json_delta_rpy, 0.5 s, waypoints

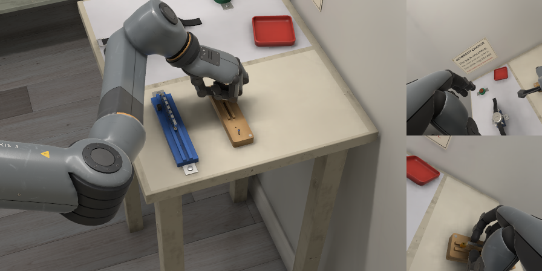R 681 -115 875, 7 -1 -100, 82 -57 6, 4, tips 17 32 108, 25 61 109, 6 44 75, -13 40 66. L 573 99 1174, 0 0 -100, -100 0 0, 96, tips 17 13 122, 29 -106 123, 6 -107 125, -18 -107 121. Base. Camera 163 -846 1798, 36 55 -76, 84 -55 0

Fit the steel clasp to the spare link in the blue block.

{"right": {"position": {"x": 0.2, "y": -0.7, "z": -0.4}, "grip": 0.00, "thumb": {"thumb_x": 0.0, "thumb_y": 5.5, "thumb_z": 0.1}, "index": {"index_x": -0.2, "index_y": -7.5, "index_z": 0.1}, "middle": {"middle_x": 0.0, "middle_y": 0.1, "middle_z": -0.5}, "ring": {"ring_x": -0.1, "ring_y": 0.0, "ring_z": -0.8}}, "left": {"position": {"x": 0.2, "y": -0.2, "z": -0.2}}}
